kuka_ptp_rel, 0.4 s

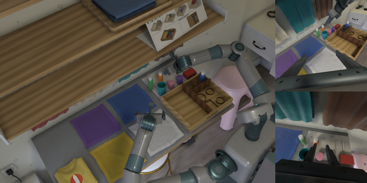R joints 110 25 -92 96 -107 86 -102, 742 -100 149, 59 -7 -80, -12 -99 0, 40. L joints 106 69 -67 126 -77 72 -161, 532 244 230, 51 -50 -70, -70 -72 0, 128. Torso joints 549. Base. Camera -200 830 1588, 52 -36 -78, -66 -75 -8

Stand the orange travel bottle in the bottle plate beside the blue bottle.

R: PTP_REL {A1 -1.77, A2 -2.63, A3 -0.72, A4 -4.66, A5 -1.42, A6 -1.93, A7 -1.41}
L: PTP_REL {A1 0.04, A2 -0.05, A3 0.01, A4 0.04, A5 -0.02, A6 0.03, A7 0.09}
